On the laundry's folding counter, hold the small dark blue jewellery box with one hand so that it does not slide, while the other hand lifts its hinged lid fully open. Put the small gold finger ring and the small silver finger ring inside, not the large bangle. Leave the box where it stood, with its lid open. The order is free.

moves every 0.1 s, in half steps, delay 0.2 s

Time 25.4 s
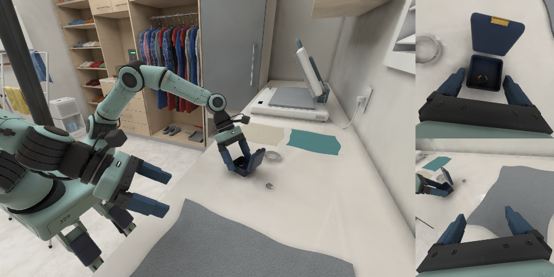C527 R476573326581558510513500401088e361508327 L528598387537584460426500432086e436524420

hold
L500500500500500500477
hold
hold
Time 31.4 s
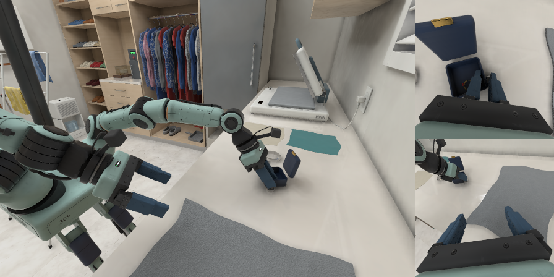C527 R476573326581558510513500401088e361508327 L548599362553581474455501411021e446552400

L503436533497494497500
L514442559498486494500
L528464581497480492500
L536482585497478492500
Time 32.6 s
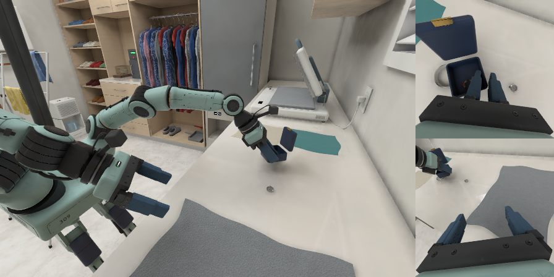C527 R476573326581558511513500401088e361508327 L555589381561577481471500404020e445544406

L495502493500512500500
L489506487503524501500
L485508482503534501500e502494512
L481510477505542502500
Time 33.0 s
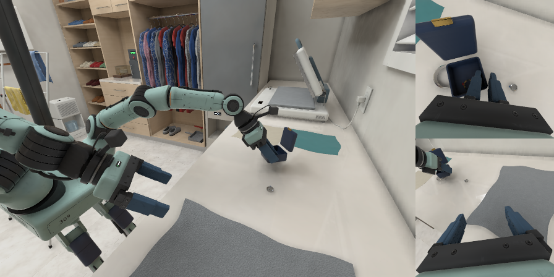C527 R476573326581558511513500401088e361508327 L555589381561577480468500405020e445544406

L479512476505546502500
L479514476505546502500
L482518479505540502500
L486522484504532501500
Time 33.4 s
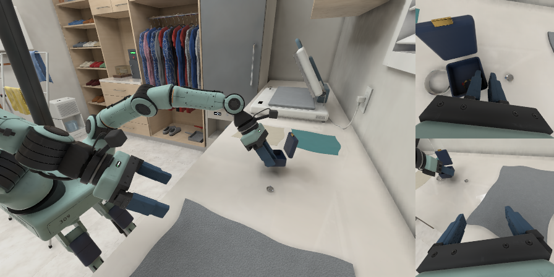C527 R476573326581558511513500401088e361508327 L551591377553578468446502416020e446543409

L490528489503520501500
L494534496
L497532499
L500524500
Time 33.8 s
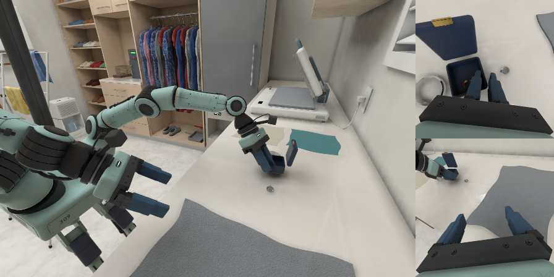C527 R476573326581558511513500401088e361508327 L549595374546580461432504427020e448545411

L500514500
hold
hold
L500504500500500500512
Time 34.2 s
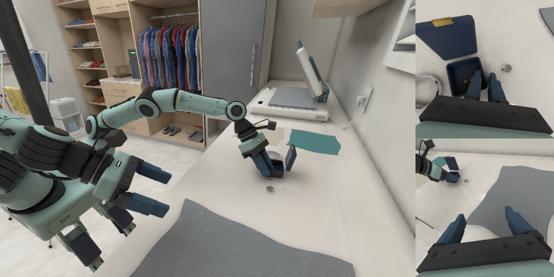C527 R476573326581558511513500401088e361508327 L549598374546580461432503427020e449546411

hold
L500502500
hold
L500498500
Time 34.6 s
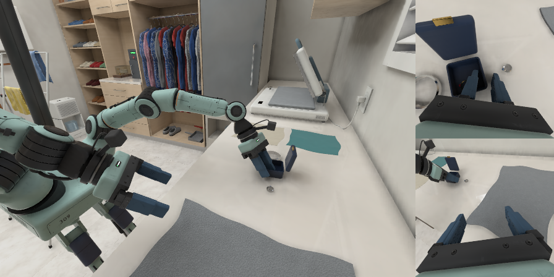C527 R476573326581558511513500401088e361508327 L549599374546580461432504427032e448546411

L497478503
L492456507
L488436508
L484436503498496501500
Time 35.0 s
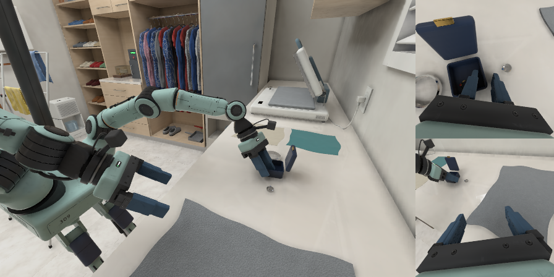C527 R476573326581558511513500401088e361508327 L549597375546580461432504427032e448545411

L481456483498484501500
L479478459496470501500
L476498438496460501500
L477508434496458499515
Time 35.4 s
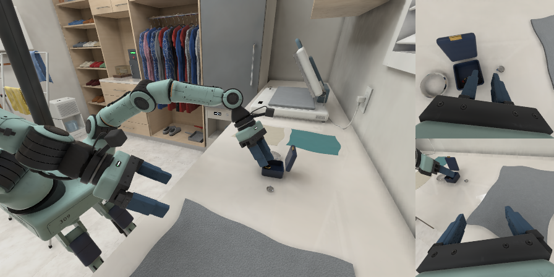C527 R476573326581558510513500401088e361508327 L546588374548580463436503424032e445540411

L488522443496466499500
L502536457497476499500
L515548471
L521552480
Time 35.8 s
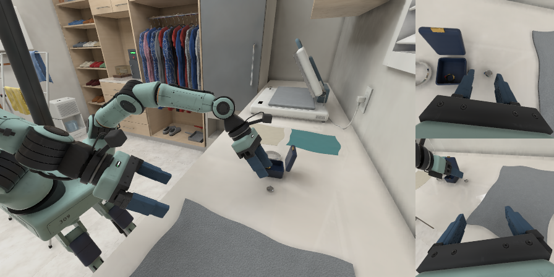C527 R476573326581558511513500401088e361508327 L543590364555579472454500411047e439538401

L517538488498498501500
hold
hold
hold
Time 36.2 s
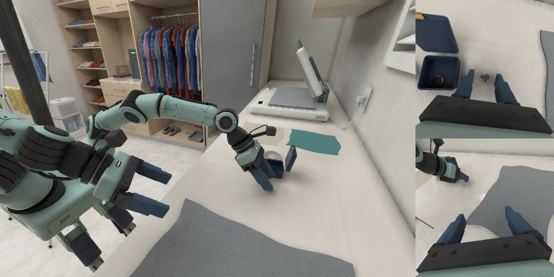C527 R476573326581558510513500401088e361508327 L546597360556579474457500409047e441546397

hold
L506506492
L508510487
L511516483
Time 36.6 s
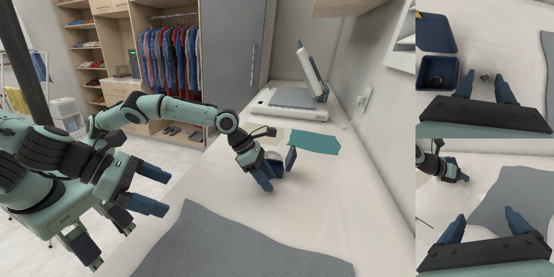C527 R476573326581558510513500401088e361508327 L546598360556579473458499409047e442546398

L511516488
hold
hold
hold
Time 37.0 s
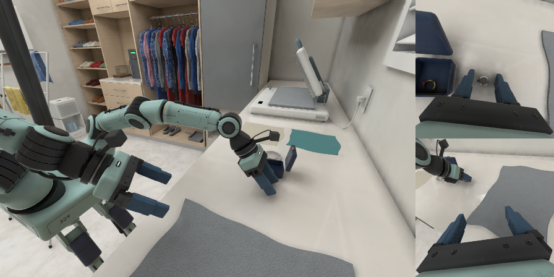C527 R476573326581558511513500401088e361508327 L548600358556579474458500409047e444551397

hold
L500500500500500500471
hold
hold
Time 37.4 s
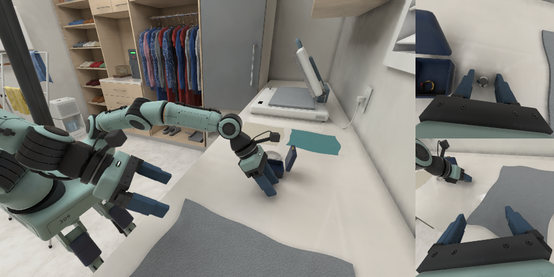C527 R476573326581558511513500401088e361508327 L548600358556579473458500409041e444552397

hold
L499486503
L495462504502500499495
L498442518500498500500
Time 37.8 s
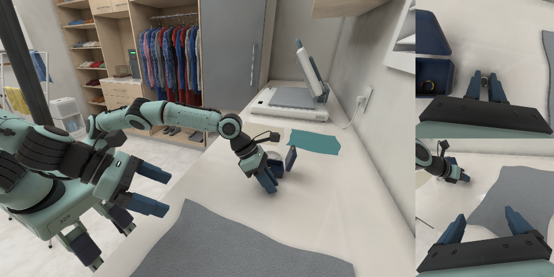C527 R476573326581558511513500401088e361508327 L548600358556579473458499409021e444552397

L506436540499494498500
L520448569499488498500
L534470592499484496500
L538486597499484496500
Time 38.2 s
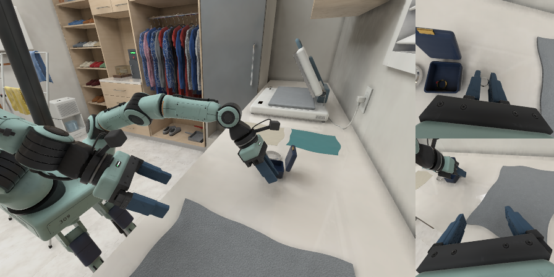C527 R476573326581558511513500401088e361508327 L548591362557578475459500409021e443548399

L536494585499486496500
L526498561499490498500
L515498537499492498500
L509500520
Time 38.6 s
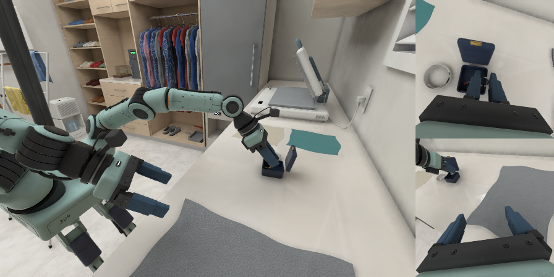C527 R476573326581558510513500401088e361508327 L554589377560577479467500405021e445545404

hold
L501500504
L500500500
hold
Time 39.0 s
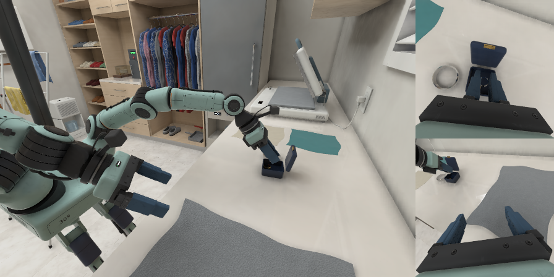C527 R476573326581558511513500401088e361508327 L555588380561577480470500405021e446545406

hold
L504516501
L510532503500502500500
L513542502
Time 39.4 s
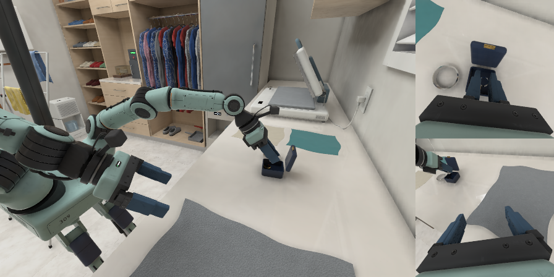C527 R476573326581558511513500401088e361508327 L555588380561577481470500405021e446545406

L515542499
L509534497
L508526497
L504514499
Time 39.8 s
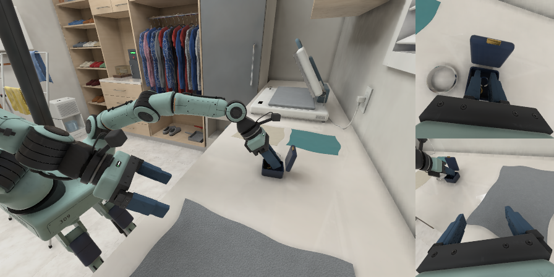C527 R476573326581558510513500401088e361508327 L557595380561577480469500405021e448548406

hold
hold
hold
L500500500500500500510
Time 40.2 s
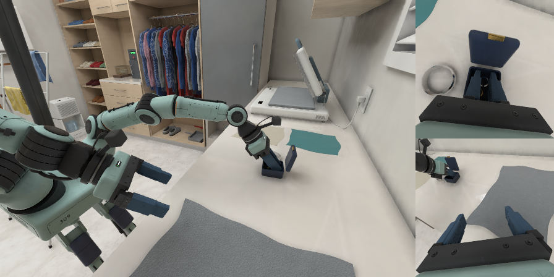C527 R476573326581558510513500401088e361508327 L558598380561577480469500405021e449551406

L500500500500500500505
hold
hold
L498496501
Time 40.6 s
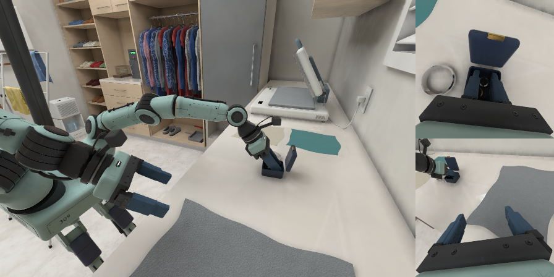C527 R476573326581558510513500401088e361508327 L558598380561577480469500405026e449551406

L492474503
L484450508
L471430527500496500500
L462424549500494500500e455420503
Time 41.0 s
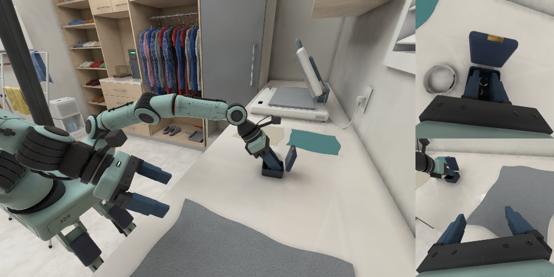C527 R476573326581558511513500401088e361508327 L557595380561577480469500405026e448550406

L454424573500490500500e444408511
L449428592500488500500e440406521
L444440606500486500500
L440456614501484502540
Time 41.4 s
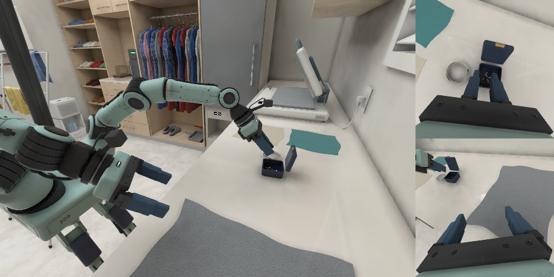C527 R476573326581558511513500401088e361508327 L551583389562576482473500404026e441537407

L442472607501484502540
L451484591501488502540
L469492557501492502522
L485498529
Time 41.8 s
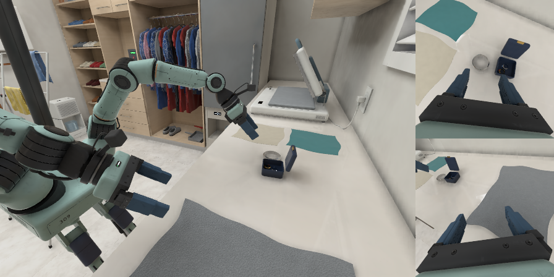C527 R476573326581558511513500401088e361508327 L541575407563576488481500402077e431522413

hold
hold
hold
hold
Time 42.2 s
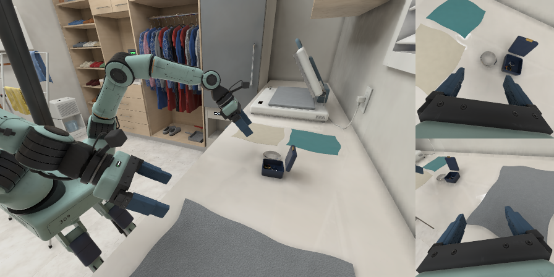C527 R476573326581558511513500401088e361508327 L538575412563577489484500401088e427518416

hold
hold
hold
hold
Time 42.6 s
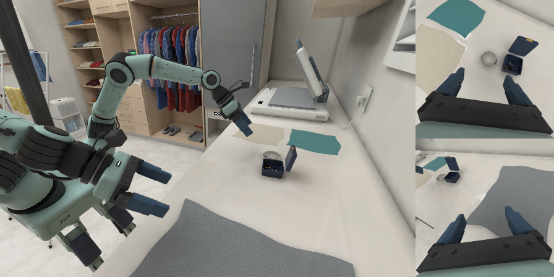C527 R476573326581558511513500401088e361508327 L538575413563577489484500401088e427518416

hold
hold
hold
hold
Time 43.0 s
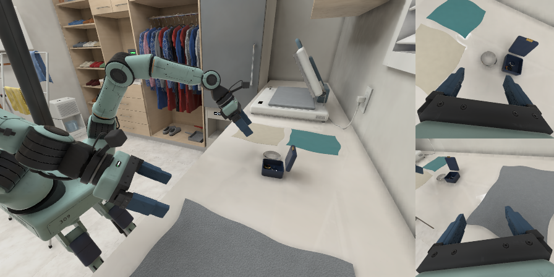C527 R476573326581558511513500401088e361508327 L538575413563577489484500401088e427518416

hold
hold
hold
hold
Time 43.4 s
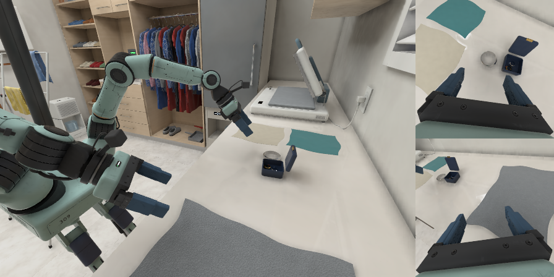C527 R476573326581558511513500401088e361508327 L538575412563577489484500401088e427518416

hold
hold
hold
hold
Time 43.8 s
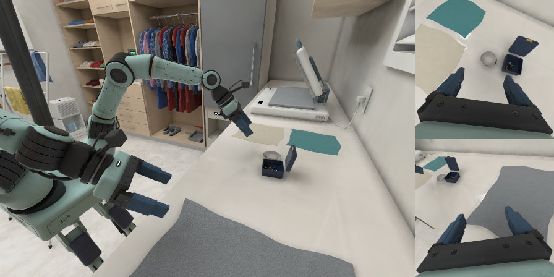C527 R476573326581558511513500401088e361508327 L538575412563577489484500401088e427518416

done
